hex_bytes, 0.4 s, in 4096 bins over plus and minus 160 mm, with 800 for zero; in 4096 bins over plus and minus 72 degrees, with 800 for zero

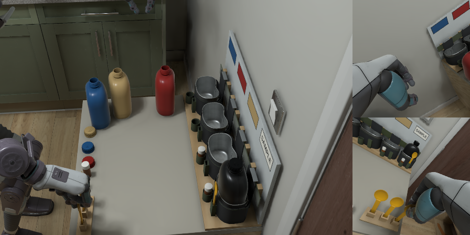R -261 954 614, 6 100 -1, 100 -6 -6, 0, tips 21 46 153, 25 67 155, 9 54 87. L -129 818 1453, 15 99 2, -99 15 -7, 23, tips 21 -36 153, 29 -80 155, 5 -80 155. Base. Camera 1102, 1 70 71, 100 -1 0

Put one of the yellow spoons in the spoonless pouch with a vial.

7FF81570A8007FE81CFFF8008008008008008007FF8017C6800800800800800800CDD800800800800800800800800800800800800
